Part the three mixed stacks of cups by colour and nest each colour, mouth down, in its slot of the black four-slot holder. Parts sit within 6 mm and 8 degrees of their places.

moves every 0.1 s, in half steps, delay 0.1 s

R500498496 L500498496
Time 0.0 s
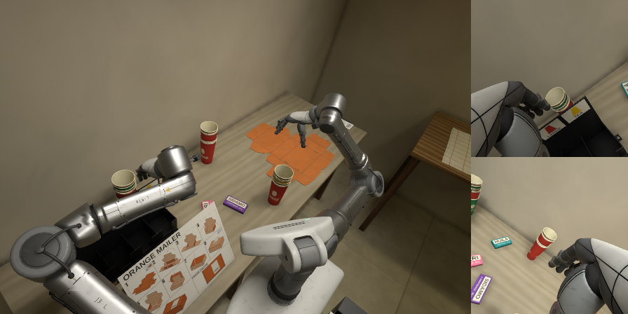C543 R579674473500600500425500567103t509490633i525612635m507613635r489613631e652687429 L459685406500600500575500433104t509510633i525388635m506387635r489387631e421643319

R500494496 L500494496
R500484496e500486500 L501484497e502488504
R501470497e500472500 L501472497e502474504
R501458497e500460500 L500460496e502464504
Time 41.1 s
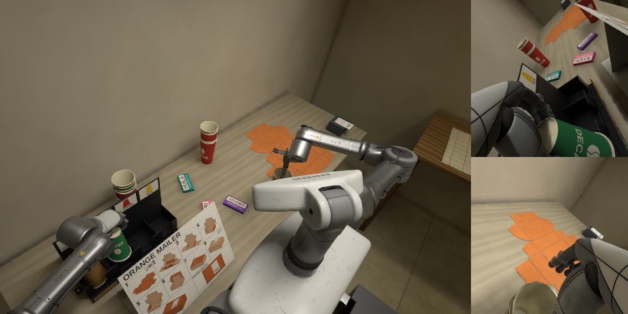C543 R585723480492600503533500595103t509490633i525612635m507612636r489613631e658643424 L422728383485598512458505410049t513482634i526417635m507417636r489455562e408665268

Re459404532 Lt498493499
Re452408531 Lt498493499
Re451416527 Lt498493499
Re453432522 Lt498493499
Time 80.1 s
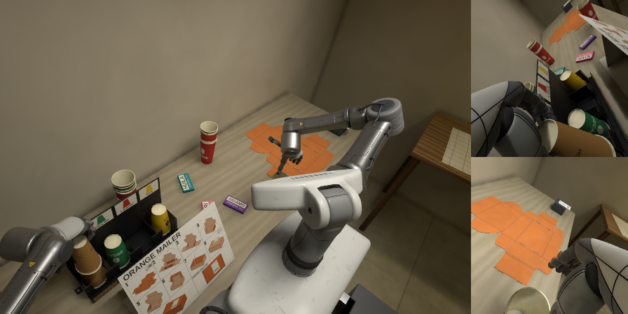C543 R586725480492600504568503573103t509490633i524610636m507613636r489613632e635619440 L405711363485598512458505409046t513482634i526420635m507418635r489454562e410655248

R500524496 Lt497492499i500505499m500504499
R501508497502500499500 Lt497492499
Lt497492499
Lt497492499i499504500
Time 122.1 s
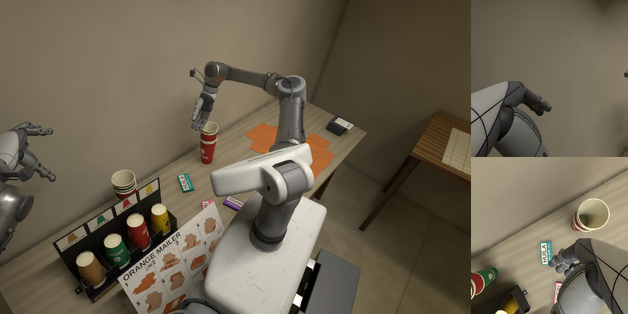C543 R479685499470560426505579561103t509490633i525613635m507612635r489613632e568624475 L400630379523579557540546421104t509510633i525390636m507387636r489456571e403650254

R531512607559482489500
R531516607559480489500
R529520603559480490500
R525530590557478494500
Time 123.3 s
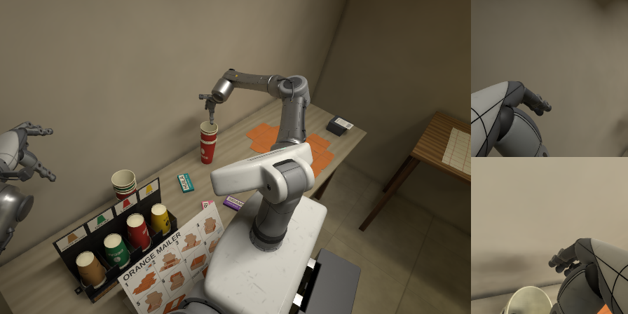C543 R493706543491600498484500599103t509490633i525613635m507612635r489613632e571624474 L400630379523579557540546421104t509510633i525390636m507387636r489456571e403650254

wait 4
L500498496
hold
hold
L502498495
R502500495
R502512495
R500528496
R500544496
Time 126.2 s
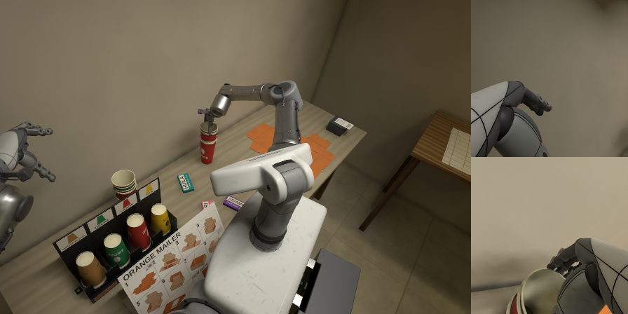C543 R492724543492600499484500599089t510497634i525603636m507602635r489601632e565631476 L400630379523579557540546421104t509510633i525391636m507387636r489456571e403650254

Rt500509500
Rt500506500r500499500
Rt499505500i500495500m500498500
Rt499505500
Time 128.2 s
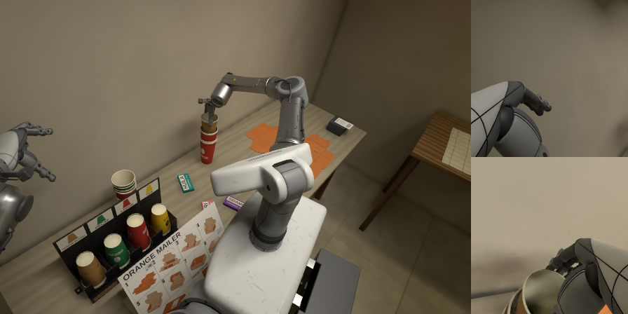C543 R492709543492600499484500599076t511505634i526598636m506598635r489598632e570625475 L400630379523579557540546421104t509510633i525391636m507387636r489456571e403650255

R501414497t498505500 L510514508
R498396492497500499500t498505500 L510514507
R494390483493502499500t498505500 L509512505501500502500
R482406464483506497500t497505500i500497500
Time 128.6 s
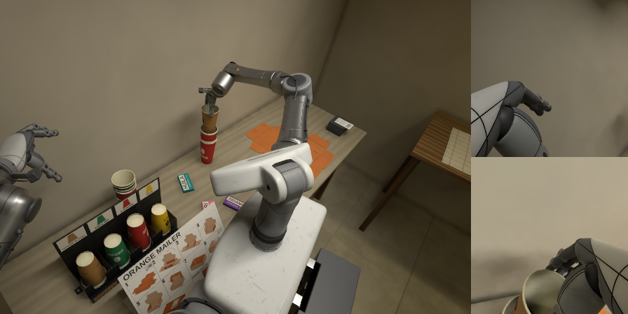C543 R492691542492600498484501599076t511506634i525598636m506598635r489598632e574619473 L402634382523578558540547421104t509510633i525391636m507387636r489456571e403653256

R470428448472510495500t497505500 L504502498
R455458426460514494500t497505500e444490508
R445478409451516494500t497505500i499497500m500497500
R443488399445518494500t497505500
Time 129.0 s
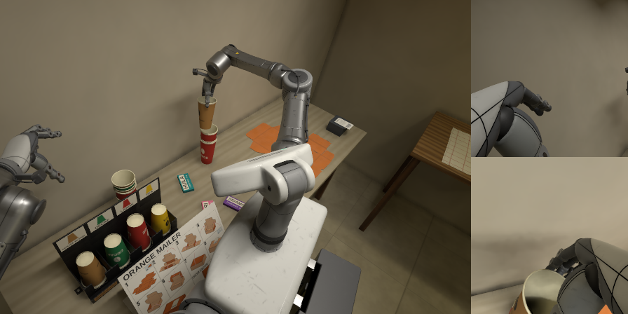C543 R485679529493597476493523597075t511506634i526597636m506598635r489598632e566617474 L403634382522578558539547421104t509510633i525391636m507387636r489456571e403654257

R444492396444518497500t497505500 L500498496
R445494393442520498500t497506500i500497500
R445496393443520500500t497506500
R445496393442518502500t497506500
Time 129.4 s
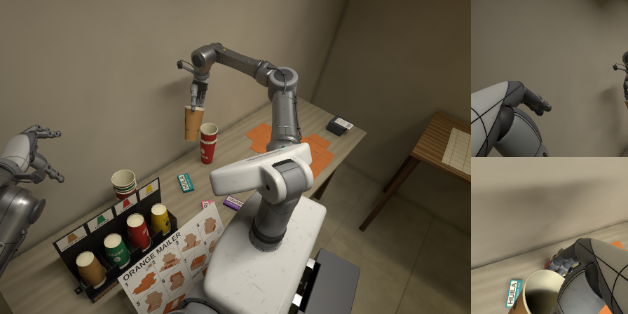C543 R473676507489580441505559580074t511506634i525596636m506597636r489598632e555620475 L402634382523578558539547421104t509510633i525391636m507387636r489456571e403653256

R445498393443518504500t497506500
R444498392442520507500t496506499
R446500391442520509500t496505499e480540505
R448500390444520512500t496505500i500497500m500497500e489540505
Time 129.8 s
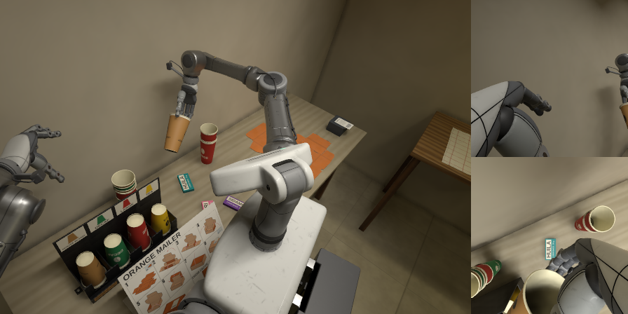C543 R460675484476550417511586549073t511507634i525596636m506597636r489598632e550627477 L402634382523578558539547421104t509510633i525391636m507387636r489456571e403653256

R447500388443520515500t496506500i500496500m500496500e494544505
R446502386443520515500t497505500i500497500m500497500
R446502386444520517500t497505500
R446504386445520519500t497504500i500498500
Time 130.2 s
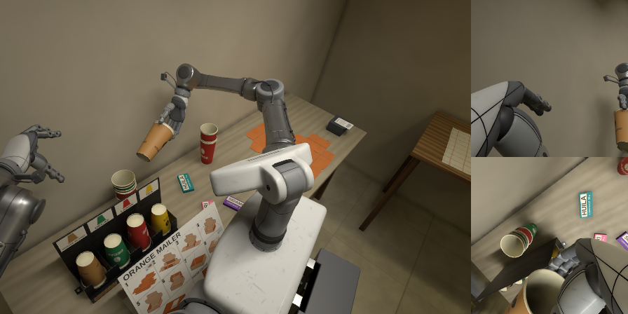C543 R448673461461512409505599511073t511507634i526595636m506596636r489598632e551636478 L402634382523578558539547421104t509510633i525391636m507387636r489456571e403653256

R446502386446522520500t498503500i500499500
R445502384446522522500t498503500e495582498
R444502383447520524500t498504500e488594492
R443504381449520528500t498504500e480614485
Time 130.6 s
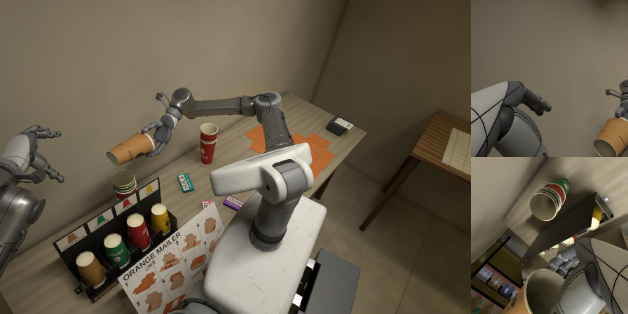C543 R435671439451472418488596474073t511506634i526595636m506596636r489598632e551651477 L402634382523578558539547421104t509510633i525391636m507387636r489456571e403653256

R444504383449522528500t498504500
R449502393454520525500t497504500
R458502409462518522500t497504500
R469502433473512517500t497504499
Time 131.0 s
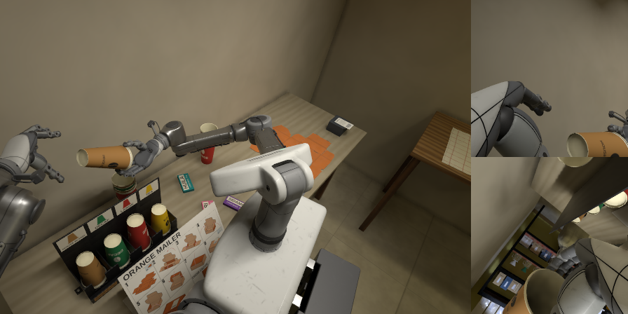C543 R425670420450441436468581450073t511506634i526595636m506596636r489598632e547672473 L402634382523578558539547421104t509510633i525391636m507387636r489456571e403653257

R482502456483508510500t497504499
R492500477491506504500t497504500i500498500
Rt498503500i500499500
Rt498502500i499499500m500498499
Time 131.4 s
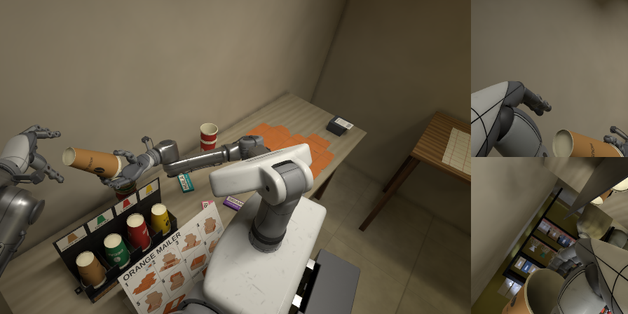C543 R420669410452429448458570442073t511507634i526595635m506596636r489598632e543688465 L402634382523578558539547421104t509510633i525391636m507387636r489456571e403653257

Rt499502500i499500500
Rt499502500m500499500
Rt499502500
Rt499501500
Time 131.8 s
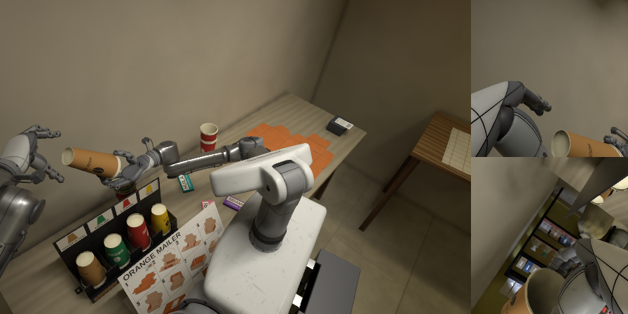C543 R420669410452429449458570442073t511506634i525595635m506597635r489598632e543689465 L402634382523578558539547421104t509510633i525391636m507387636r489456571e403653257

Rt499501500r500501500
Rt499501500 L503500501
Rt499501500
L504498498
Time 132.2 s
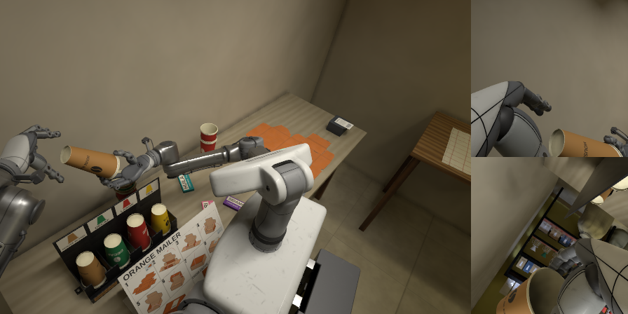C543 R420669410452429449458570442074t511506634i525595635m506597635r489598632e543689465 L402635382523578558539547421104t509510633i525391636m507387636r489456571e403654257

hold
R502498499501498502500t499502500
R502498499502494504500t499503500
R499496498503490507500t499503500
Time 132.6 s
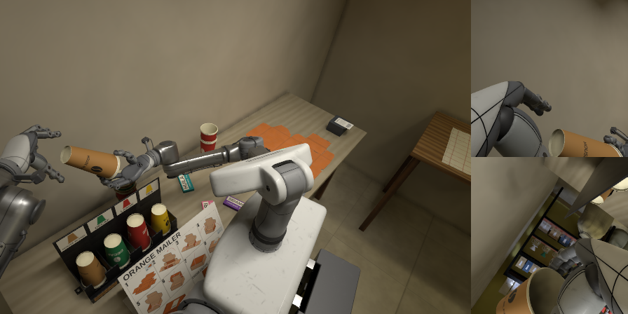C543 R420669410454428448458570442074t511505634i525595635m506597635r489598632e542688465 L402634382523578558539547421104t509510633i525391636m507387636r489456571e403654257

R497494499508488512500t499503500
R497494499509484516500t499503500
R497494499509482516500t499502500e459482501
R497494499508484514500t499502500
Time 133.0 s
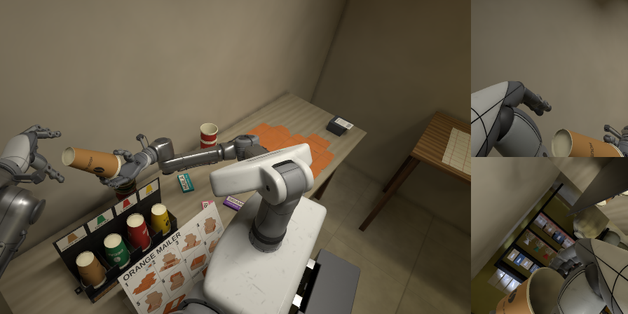C543 R419669410467428439458569441074t511506634i525595635m506597635r489598632e536686465 L402634382522578558539547421104t509510633i525391636m507387636r489456571e403654257

R499494498507490510500t499502500
R501496497503494507500t499502500
Rt499502500
Rt499502500
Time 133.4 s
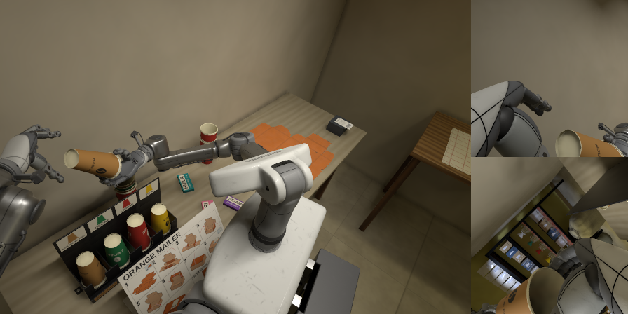C543 R419668410474428436457568441074t511505634i525595635m506597635r489598632e533685465 L402634382523578558539547421104t509510633i525391636m507387636r489456571e403654257

Rt499502500
hold
hold
hold
R502498499
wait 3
L507506506t501494501i500501500m500503500
L513516514t501491501i500504500m500507500
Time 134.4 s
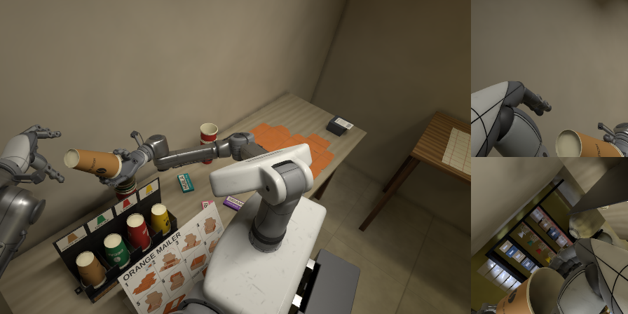C543 R419668410474428436457568441074t511505634i525595635m506597635r489598632e533685465 L402634382523578558539547421104t509510633i525391636m507387636r489456571e403654257

L519526522498500501500t502489500i500506499m500510500
L522532529t502490500i500504498m500510500
L522534529t502490500m500510500
L521530526t502490500i501504499m500510500
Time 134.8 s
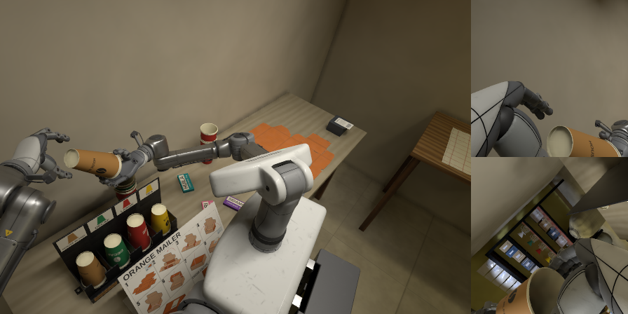C543 R419668410474428436457568441075t511505634i525595635m506597635r489598632e533685465 L406641388522579557539546421080t511496634i525400636m507400635r489456571e402659262

L516524517t502490500i501507500m500511500
L513516509t502490500i500510500m500511500
L508506503t502490500i500510500m500511500
L504502500t500502500i500510500m500505500
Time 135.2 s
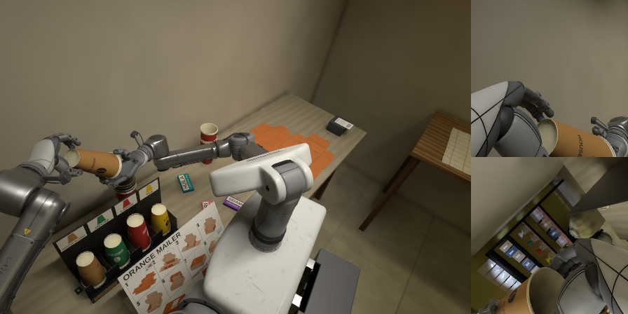C543 R419668410474428436457568441074t511505634i525595635m506597635r489598632e533685465 L409645391522579557539547421057t513484634i526409635m507413636r489456571e403662265

Lt500502500i500502500m500501499
Rt499503500 Lt500496500m500502499r500500499
Rt499504500 Lt501491499i499500500m500502499r500500497
Rt499505500 Lt500493499m500504499
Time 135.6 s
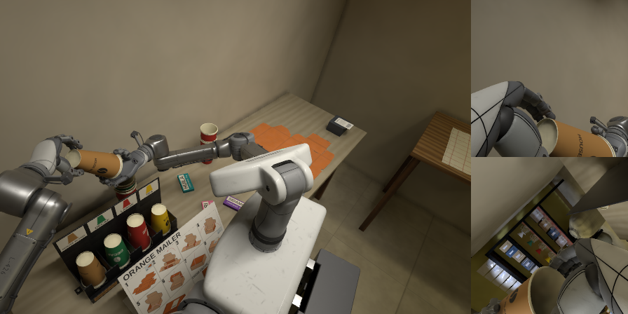C543 R419668410474428436457568441075t511505634i525596635m506597635r489598632e533685465 L409646391522579557539547421054t513484634i526413635m507414635r489456570e403662265

Rt499504500 Lt500494499i500503500m500507499r500500497
Rt499504500 Lt500494500m500508499r500500497
Rt499503500i500498500 Lt500494500r500500497
Rt499503500 Lt500493500m500506499r500500497
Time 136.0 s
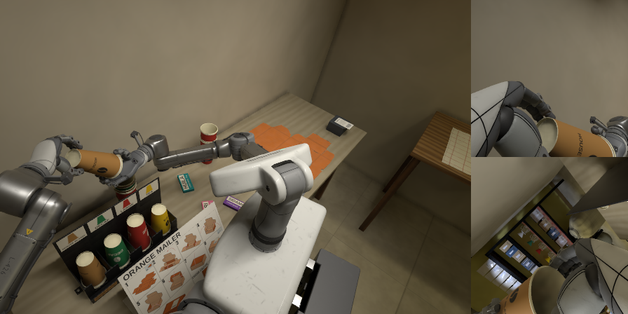C543 R419668410474428436457568441075t511505634i525596635m506597635r489598632e533685465 L409646391522579557539547421052t513483634i525416635m507416635r489456566e403662265

Rt499503500i500499500 Lt500493499r500499497
R501496497t500501500m500499500 L503496497t500493499
R500496496t500500501i500501500m500501500 L500494496500502500500t500493499r500499498
Rt500499500r500501500 L500494496t500494499r500499499
R503498497i500501500m500501500r500502500 Lt500494499
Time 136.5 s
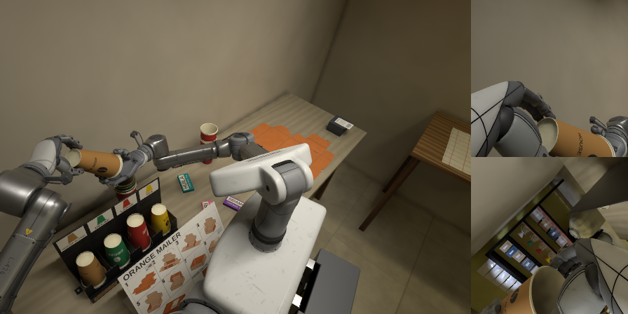C543 R419668410474428436457568441078t511503634i525597635m506598636r489598632e532685465 L408645391523579557539547420050t513483634i525416635m507416635r489455562e402662264

Rt500499500i500501500m500501500r500502500 Lt499494499
Rt500498500i500503500m500503500r500504500 L503496497t499494500
R503502503t499494500i500508500m500506500r500507500 L498492492t499494500
R505506506502500499500t499492500i499509500m500509500r500509500 L496488486t500493499i500502500m500506499
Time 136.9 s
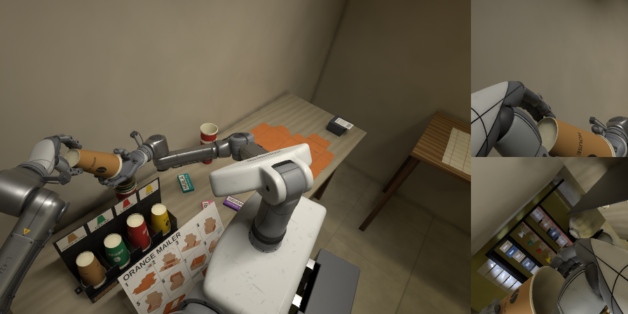C543 R419668410474428436457568441086t510500634i525602635m506602636r489604632e532685465 L408644391523579557539547420050t513483634i525416635m507416635r489454562e402661264

R507510510507500497500t499491500i499508500m500510500r500509500 L494488477497504503500t500492499i500503500
R508514514514498496500t499493500i500507500m500507500 L494496468493510510500t500493499
R508510514528496494500 L500516456489518518500t499493499
R507504510542496492500 L505540449481526526500t499493499
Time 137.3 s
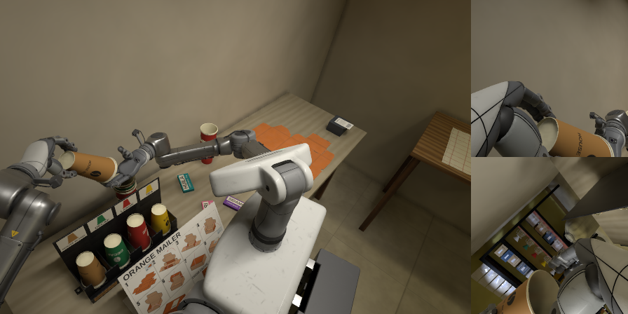C543 R420671412473433431460573445103t509490633i525612635m506612636r489612632e534683467 L407644386522582554533546417049t513482634i526417635m507417635r489454562e402658260

R503496507554496488500 L511562442476536533500t499493499
R502492505560494486500 L516576440474542538500t499493499
R502488504563494484500e471364522 L520584438472542539500t499493499
R503488501565494484500e468364512 L520586438472542539500t499493499
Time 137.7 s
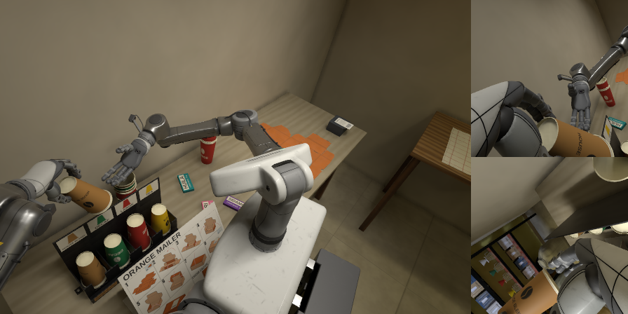C543 R420672413471467410469592476103t509490633i525611635m506612636r489613632e532663473 L408658373511593535499535406049t513482634i526417635m507417635r489454562e404653251

R502486499566494485500 L519586441474542538500t499493499
R501488497565492484500 L515588447475538536500t499493499
R501488497565492484500 L507592462478530530500t499493499
R498488496565494484500 L499596478485522520500t499493499
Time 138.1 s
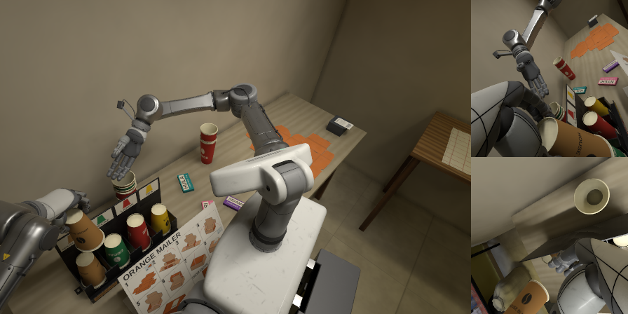C543 R421672413474513404480596519103t509490633i525611635m506612636r489613632e527637474 L411677361492598517466513407048t513481634i526417635m507417635r489454562e406652245

R499488494566494485500 L489598496492512510500t499493499
R498490492566492485500 L483598510495504504500t499494499
R499492489565492484500e433406445 L482590515t499494499
R499492487565494484500 L484576514501500502500t499494499
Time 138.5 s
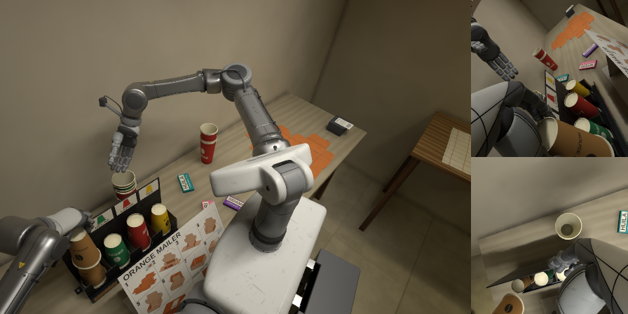C543 R420673414483562423489576564103t509490633i525611635m506612636r489613632e514611465 L407701361486598512458505410048t513481634i526417635m507418635r489454562e407664247

R500492487559494484500 L489554509t499494499
R500494487551494486500 L495532504t499494499
R502496490537496490500 L499514503t498494499
R503498492523496494500 Lt498494499
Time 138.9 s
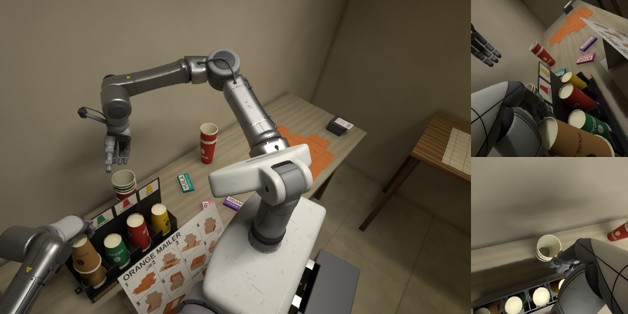C543 R420672413492586450493549587103t509490633i525611635m506612636r489613632e503598454 L405709363486598513458506410048t513481634i526417635m507418635r489454562e408669248

Lt498494499
Lt498493499m499506499
R504502500500500500500 Lt498493499
Lt498493499
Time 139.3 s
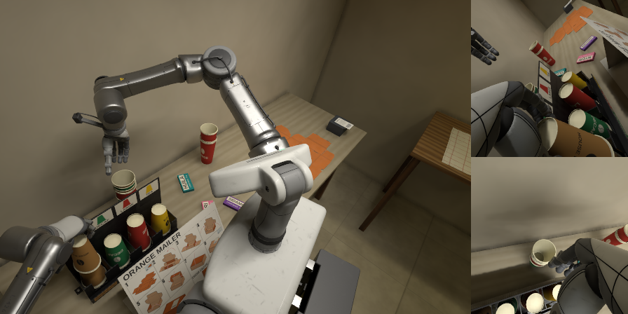C543 R420672413494589454493546589103t509490633i525611635m506612636r489613632e502597452 L405709363486598513458505410047t513481634i525417635m507418635r489454562e408669248

Lt498493499m500505499
Lt498493499
R502498499 Lt498493499
L504498500t498493499
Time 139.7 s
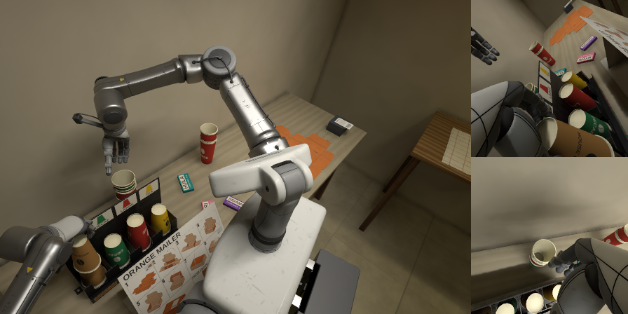C543 R420673413494589454493545589103t509490633i525611635m506612636r489613632e502597452 L405709363486598513458505410047t513481634i526417635m507418635r489454562e408669248

L505496502t498493499
Lt498493499
L503498501t498493499
Lt497493499
Lt497493499
L499500503t497493499
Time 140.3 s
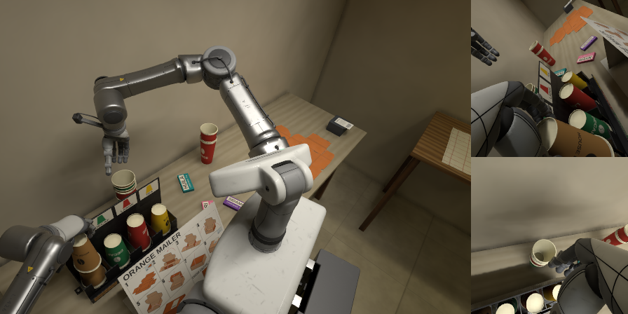C543 R420673413494589454493546589103t509490633i525611635m506612636r489613632e502597452 L405709363486598513458505410047t513481634i525417635m507418635r489454562e408669248

L493502508499500498500t497493499
L486508513t497493499i500502499
L480516518501500497500t497493499
L481530517t497493500
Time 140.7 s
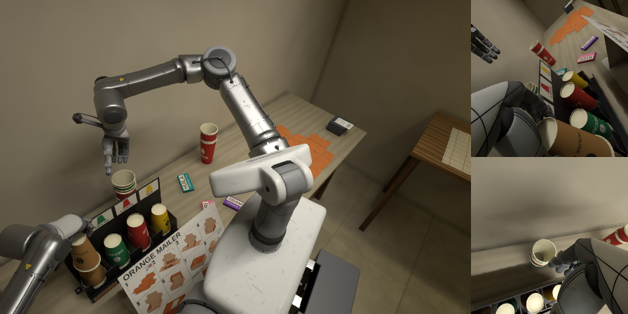C543 R420672413494589454493546589103t509490633i525611635m506612636r489613632e502597452 L403710365487598512458506410047t513481634i526418635m507418635r489454562e408670251

L490548511t497493499
R504498498 L497564503t497493499i500501500
L502570499t497493499
L504574498t497493499
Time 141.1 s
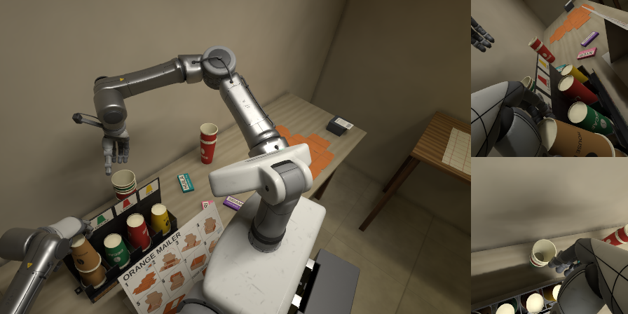C543 R420673413494589454493546589103t509490633i525611635m506612636r489613632e502597452 L400722368488598513458507410047t513481634i526418635m507418635r489454562e409677253

L502572499t497493499
L502574499t497493499
L502572499t497493499
L504564500t497493499
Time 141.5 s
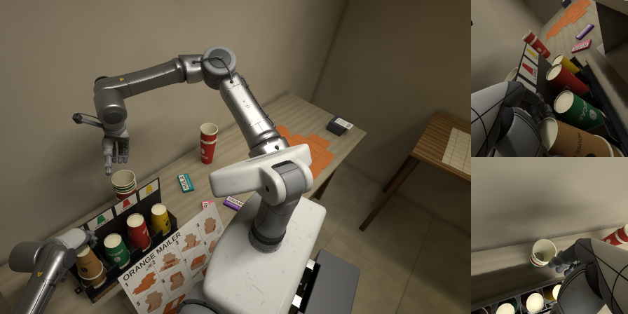C543 R420672413494589454493546589103t509490633i525611635m506612636r489613632e502597452 L400737367488598513458506410047t513481634i526417635m507418635r489454562e413684254

L504550498t497492499
L504534498t497492499
L502520499t497491499m501506499
L503510501t497490499
